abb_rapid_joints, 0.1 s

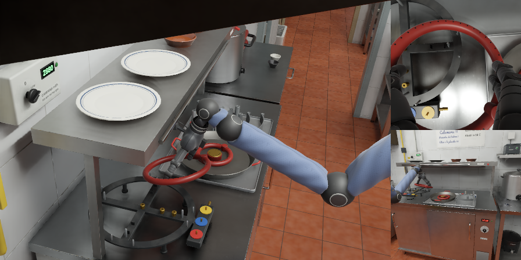R joints 28 11 12 91 11 -99 91, 899 -517 149, 33 -12 -94, -43 -90 -3, 152, tips 0 -105 166, 15 84 181, -15 83 180. Torso joints 938. Base. Camera 959 775 1070, -7 -86 -51, -100 5 5
MoveAbsJ [27.8,11.0,12.3,90.7,10.5,-99.4,90.6], vmax, fine, tool0;
g_MoveTo 152.3;
Set_thumb [0.0,-104.9,165.7];
Set_index [15.2,83.5,181.0];
Set_middle [-15.2,82.5,179.5];
Set_torso [937.8];
Set_base [0.0,0.0,0.0];

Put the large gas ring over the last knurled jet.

MoveAbsJ [28.7,4.3,17.6,92.1,14.2,-93.7,92.0], vmax, fine, tool0;
Set_thumb [0.0,-122.8,153.5];
Set_index [15.2,95.5,176.2];
Set_middle [-15.2,105.0,169.9];
